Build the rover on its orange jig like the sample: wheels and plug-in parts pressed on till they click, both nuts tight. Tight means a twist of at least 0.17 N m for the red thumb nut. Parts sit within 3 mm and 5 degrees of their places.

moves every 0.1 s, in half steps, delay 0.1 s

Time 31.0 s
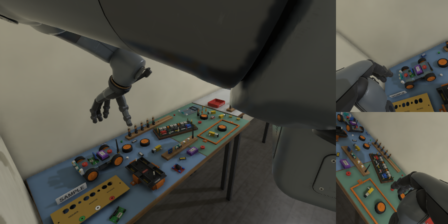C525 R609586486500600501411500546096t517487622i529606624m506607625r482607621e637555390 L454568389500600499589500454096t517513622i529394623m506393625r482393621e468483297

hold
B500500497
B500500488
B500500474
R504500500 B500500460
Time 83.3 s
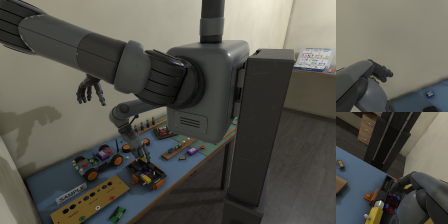C525 R465636427510599509562501421049t517501624i527589625m506544575r487540566e518577480 L412574450500600499586500449096t517513622i529394623m506393625r482393621e428496353

Ri501506499m500500501r500500501
Rm500500501
hold
R502500501
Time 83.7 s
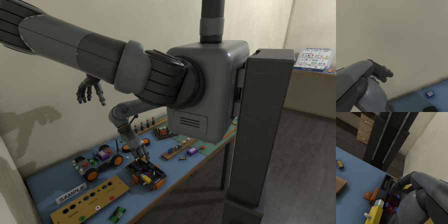C525 R464636427510599510561502420049t517501624i528591625m506544575r487540567e518576480 L412574450500600499586500449096t517513622i529394623m506393625r482393621e428496353

R507510507500502500500
R513520510500504500500
R511526509500504500500
R506524506
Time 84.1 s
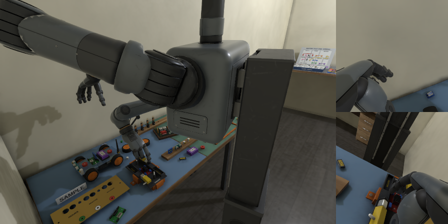C525 R466639428510599510559502419050t517501624i528592624m506544575r487540567e520577481 L412574450500600499586500449096t517513622i529394623m506393625r482393621e428496353

R503522502
R501520498
hold
R500504500
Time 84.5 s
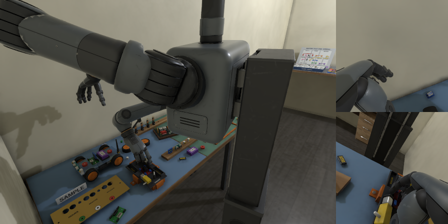C525 R467643429510599510559502419050t517501624i528592624m506544575r487540567e520578480 L412574450500600499586500449096t517513622i529394623m506393625r482393621e428496353

hold
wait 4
R497498501
hold
hold
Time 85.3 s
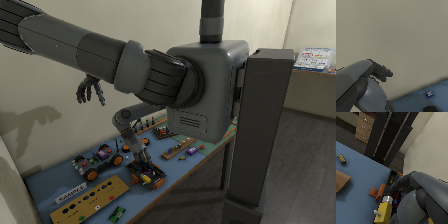C525 R466643429510599510559502419050t517501624i528592624m506544575r487540567e520578480 L412574450500600499586500449096t517513622i529394623m506393625r482393621e428496353

hold
Rt500504500i499493501
Rt500509500
Rt500510499
Rt500502500i500496500
Rt500502500i500501500
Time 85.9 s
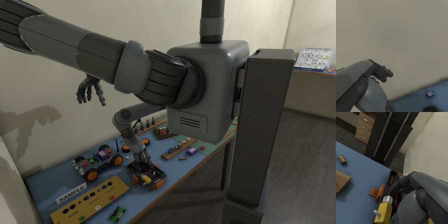C525 R466643429510599510559502419039t517509624i527586625m506544575r487540567e520578480 L412574450500600499586500449096t517513622i529394623m506393625r482393621e428496353

Rt500502500i500497500
Rt501511499i500490499m500500497r500500497
Rt501517498i499483498
Rt501517498i499483498m500500497r500500497
Rt502519498i499481498m500500497r500500497
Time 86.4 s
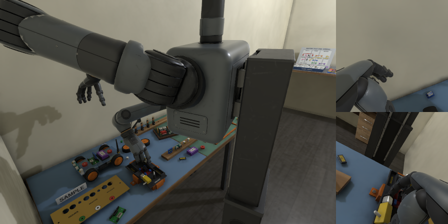C525 R466643429510599510559502419036t516511623i527583625m506544572r487540564e520578480 L412574450500600499586500449096t517513622i529394623m506393625r482393621e428496353

Rm500500497r500500497
Rm500500497r500500497
Rt503519498m500500497r500500497
R502498501494500506500
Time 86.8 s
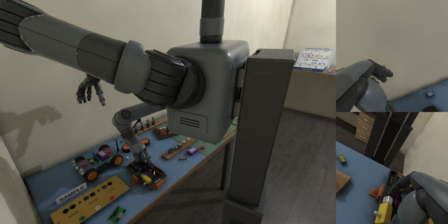C525 R466643429510599510559502419036t516511623i527583625m506544569r487540560e520578480 L412574450500600499586500449096t517513622i529394623m506393625r482393621e428496353

R505494503485500517500m500500497r500501498
R506494506480500521500
R506494506481500519500m500500497r500501498
R505496503483500516500
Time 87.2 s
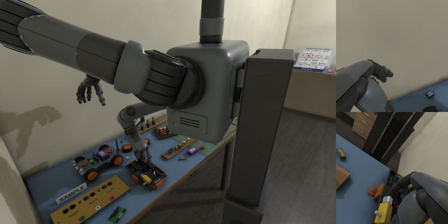C525 R466643429499600499559500419036t516511624i527583625m506544565r487541558e526579483 L412574450500600499586500449096t517513622i529394623m506393625r482393621e428496353

R503498502484500514500
R503498502483500516500
R505498503480500521500
R505500503479500522500
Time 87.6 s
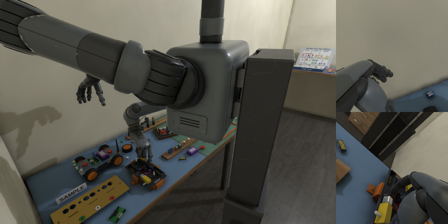C525 R467642429487598487559497419036t516511624i527583625m506544564r487542557e534580486 L412574450500600499586500449096t517513622i529394623m506393625r482393621e428496353

R505502503481500519500
R504504505487500513500
R502506504493500507500
R502506501495500504500
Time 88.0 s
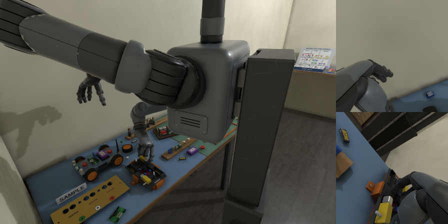C525 R467642430474594476559495420036t515511623i527583625m506544564r487542557e542581487 L413574450500600499586500449096t517513622i529394623m506393625r482393621e428496353

R502506501
hold
hold
R502500501499502502500
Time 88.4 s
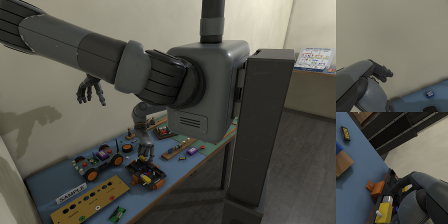C525 R467642430473593474559495420036t515511623i527583625m506544564r487542557e544581488 L412574450500600499586500449096t517513622i529394623m506393625r482393621e428496353

R502496501496502507500t505519498m500501500r500501500
R501496503490502513500
R501498503484500518500
R504500505480500521500
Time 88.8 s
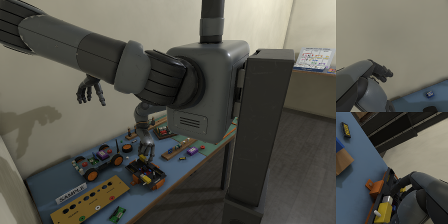C525 R467641430467589470559495419036t517511624i527583625m506545564r486543557e547582488 L412574450500600499586500449096t517513622i529394623m506393625r482393621e428496353

R501502506481500519500
R499504502488500511500
R498506499498500503500
R498508499505500496500
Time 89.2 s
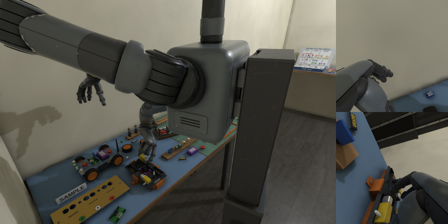C525 R467641431457581461560493420036t517511624i527583625m506545564r486543557e553582487 L413574450500600499586500449096t517513622i529394623m506393625r482393621e428496353

R497508498507500493500
hold
hold
hold
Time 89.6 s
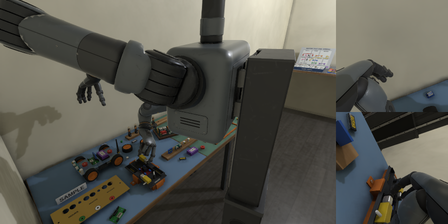C525 R467642430460584463559493420036t516511624i527583625m506545564r486543557e552582487 L412574450500600499586500449096t517513622i529394623m506393625r482393621e428496353

Rt503514499i499486499
Rt501505500i500495500
Rt500499500i500501500
Rt500499500i500501500
Rt500498500i500501500
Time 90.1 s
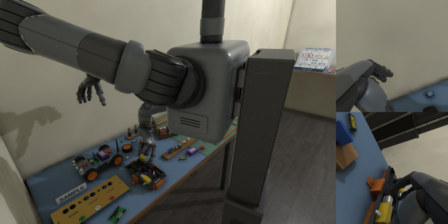C525 R467642430460584463559494420038t516511624i527585625m506545564r486543557e551582487 L412574450500600499586500449096t517513622i529394623m506393625r482393621e428496353

R501502498t500498500i500502500
Rt500494500i500504500m500500502r500499502
Rt501495500m500499505r500499505
Ri500501500m500498507r500499505
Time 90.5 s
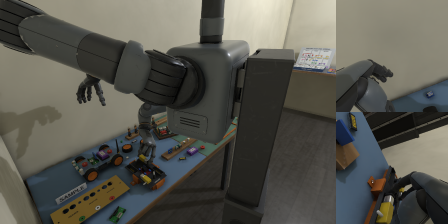C525 R467643430460584463559493420042t516507624i527588625m506545564r487542557e551583487 L412574450500600499586500449096t517513622i529394623m506393625r482393621e428496353

Rm500499507r500499506
R500498500501500498500m500500506r500499505
R500494500505498496500r500499504
R498490499509498494500
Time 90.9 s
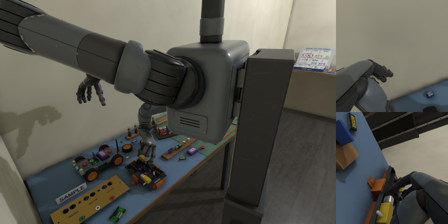C525 R467643430460584464559493420046t517504624i527589625m506543573r487541564e551583487 L412574450500600499586500449096t517513622i529394623m506393625r482393621e428496353

R498488499510498492500
R498486499511496490500
R498486499511496490500
R498486499511496490500
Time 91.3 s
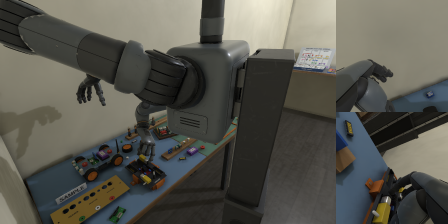C525 R467640430466589469561495421046t517504624i527589625m506544574r487540566e548581488 L412574450500600499586500449096t517513622i529394623m506393625r482393621e428496353

R499488497511496490500
R502488497511496490500
R507492493513494487500
R510496487516494486500
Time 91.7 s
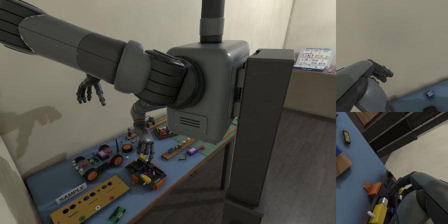C525 R467638430473593475563497422046t517504624i527589625m506544574r487540566e543580489 L412574450500600499586500449096t517513622i529394623m506393625r482393621e428496353

R512498484516494486500
R513498482517494484500
R515500483517494484500
R514500485517494484500
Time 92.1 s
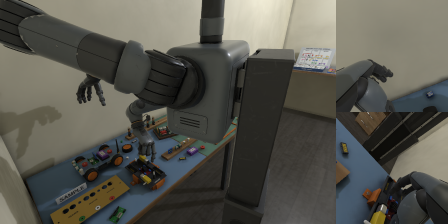C525 R470637427485598485566499425046t517504624i527589625m506544574r487540566e536579488 L412574450500600499586500449096t517513622i529394623m506393625r482393621e428496353

R511500486516494486500
R510500487515494488500
R505502492512496489500
R502502497508496491500
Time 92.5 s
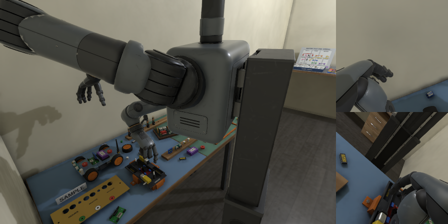C525 R473638425496600496569500428046t517504624i527589625m506544574r487540566e530579485 L412574450500600499586500449096t517513622i529394623m506393625r482393621e428496353

R499502497505498496500
R500500500
R500500500500500500500
hold
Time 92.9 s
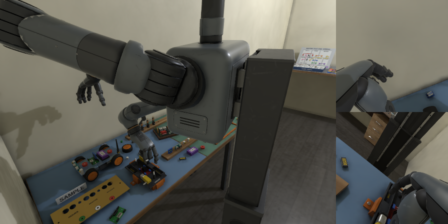C525 R473638424500600500570500429046t517504624i527589625m506544574r487540566e527579484 L412574450500600499586500449096t517513622i529394623m506393625r482393621e428496353

hold
R500508500
R500516500
R500518500
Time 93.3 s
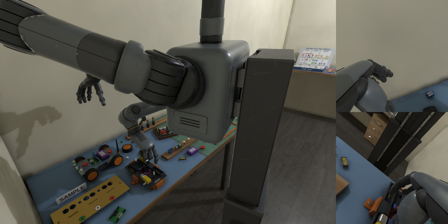C525 R473639424500600500570500429046t517504624i527589625m506544574r487540566e527579484 L412574450500600499586500449096t517513622i529394623m506393625r482393621e428496353

R502520501
R503520499
R503526499
R503528499
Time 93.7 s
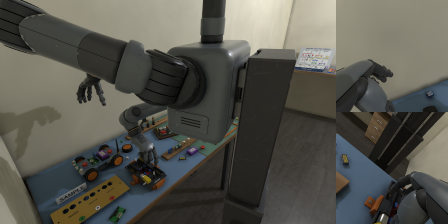C525 R473641424498600502570502429048t517502623i527589625m506544574r487540566e527579483 L413574450500600499586500449096t517513622i529394623m506393625r482393621e428496353

R503530502
R502530504t499503501
Rt499504501
Rt499505501
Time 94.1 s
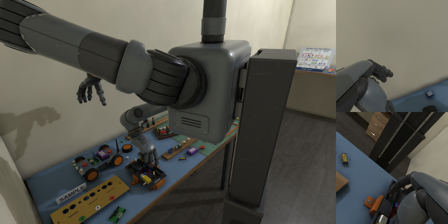C525 R474641423496600503570505429050t517500623i527589625m506544574r487540566e527579483 L413574449500600499586500449096t517513622i529394623m506393625r482393621e428496353

Rt499506501
R499524506t499507501
R496512507
R495498508t499508501
R496488507
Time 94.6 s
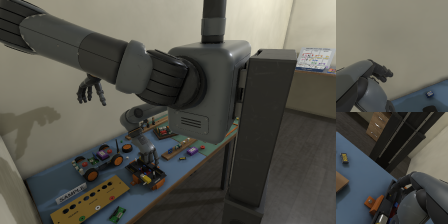C525 R474641423496600504570505429048t517502623i527589625m506544574r487540566e527579483 L413574450500600499586500449096t517513622i529394623m506393625r482393621e428496353

R499482502
R501478498t500499500
R503478499t500496500
R500486500
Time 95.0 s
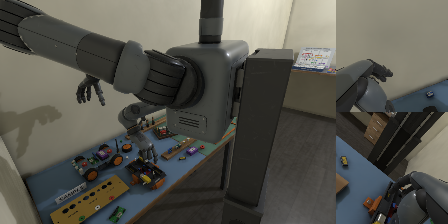C525 R473638424500600501570501429042t516508624i527589625m506544574r487540566e527579484 L412574450500600499586500449096t517513622i529394623m506393625r482393621e428496353

hold
hold
hold
hold
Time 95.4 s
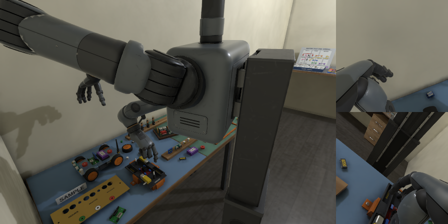C525 R473636424500600500570500429046t516504624i527589625m506544574r487540566e527578484 L412574450500600499586500449096t517513622i529394623m506393625r482393621e428496353

Rt501498499i500503500m500500504
Rt500493499i501508500m500505522
Rt500487499i501514499m500527542
Rt500486499i501513499m500552543
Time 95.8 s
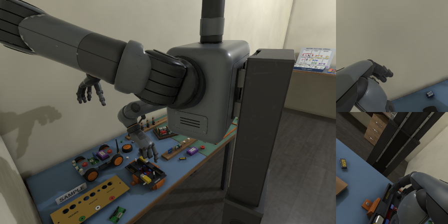C525 R473636424500600500570500429050t517502623i528593625m506544583r487540566e527578484 L412574450500600499586500449096t517513622i529394623m506393625r482393621e428496353

Rt501490498i501508498m500555525
Rm500534506
Rm500516499
hold
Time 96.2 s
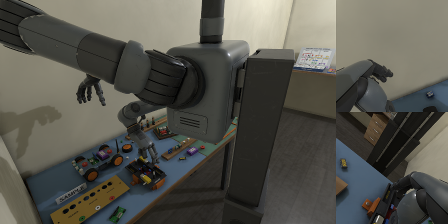C525 R473636424500600500570500429096t517487622i529603625m506601625r487540566e527578484 L412574450500600499586500449096t517513622i529394623m506393625r482393621e428496353

hold
Re504508493
Re514524478
Re521536466
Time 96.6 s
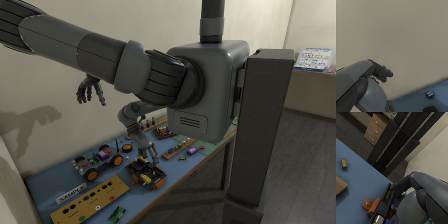C525 R473636424500600500570500429096t517487621i529602625m506606624r487540566e527579484 L412574450500600499586500449096t517513622i529394623m506393625r482393621e428496353

Re519536465
hold
hold
hold
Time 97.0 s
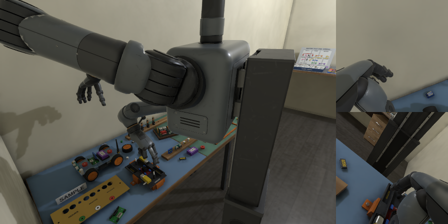C525 R473636424500600500570500429096t517487621i529602625m506607624r487540566e531585478 L412574450500600499586500449096t517513622i529394623m506393625r482393621e428496353

hold
hold
hold
R514486516500508500500t500513502i500497500m500494500e516492519
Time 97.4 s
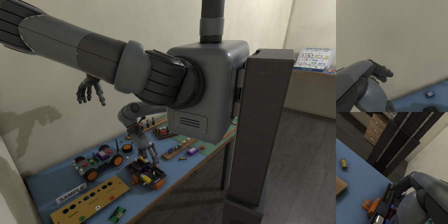C525 R473636424500600500571500429096t517487621i529602625m506607624r487540566e530585478 L412574450500600499586500449096t517513622i529394623m506393625r482393621e428496353

R529474532500516500500t500518502i499492500m500489500e538480545
R544470554500526500500t500517501i499491499m500487500e568478554
R558472569498534499500t500514500m500487500
R569476578498538499500t500514500i499493499m500488500
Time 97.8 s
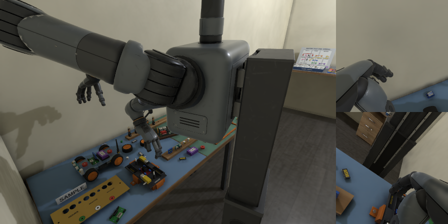C525 R480631432500600500560500420071t517505623i528591625m506594624r487540566e539582485 L412574450500600499586500449096t517513622i529394623m506393625r482393621e428496353

R572480580500538500500t500514500i499489500m500488500
R572484580501536498500t500506500i499487500m500488500
R575486580501536498500t500503500i499488500m500488500
R578490579500536500500t499502500i500495500m500495500e623448503
